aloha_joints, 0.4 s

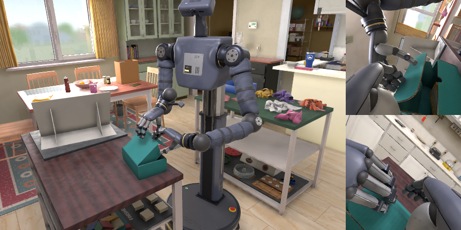R joints 9 -1 -45 116 -33 -87 43, 469 -2 976, 25 -3 -97, 96 -9 26, 82, tips 15 -2 124, 21 95 125, 4 95 125, -13 95 121, -28 97 106. L joints 13 26 -21 88 111 -66 -117, 481 65 949, 39 -70 -60, 33 72 -61, 65, tips 15 -8 124, 21 -87 125, 3 -88 125, -12 -82 122, -28 -84 109. Torso joints 809. Base. Camera 1231 771 1468, -72 -60 -34, -63 78 -2
[0.222, 0.449, -0.367, 1.536, 1.931, -1.154, -2.035, 0.68, 0.015, -0.008, 0.124, 0.021, -0.087, 0.125, 0.003, -0.088, 0.125, -0.012, -0.082, 0.122, -0.028, -0.084, 0.109, 0.161, -0.020, -0.791, 2.020, -0.577, -1.523, 0.750, 0.85, 0.015, -0.002, 0.124, 0.021, 0.095, 0.125, 0.004, 0.095, 0.125, -0.013, 0.095, 0.121, -0.028, 0.097, 0.106, 0.809, 0.000, 0.000, 0.000]

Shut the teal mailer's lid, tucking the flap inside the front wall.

[0.223, 0.448, -0.367, 1.531, 1.932, -1.156, -2.039, 0.66, 0.015, -0.009, 0.124, 0.021, -0.087, 0.125, 0.004, -0.086, 0.125, -0.012, -0.082, 0.122, -0.027, -0.084, 0.109, 0.208, 0.022, -0.827, 1.977, -0.549, -1.531, 0.833, 0.85, 0.015, -0.001, 0.124, 0.021, 0.096, 0.125, 0.004, 0.095, 0.125, -0.013, 0.096, 0.121, -0.028, 0.097, 0.106, 0.810, 0.000, 0.000, 0.000]
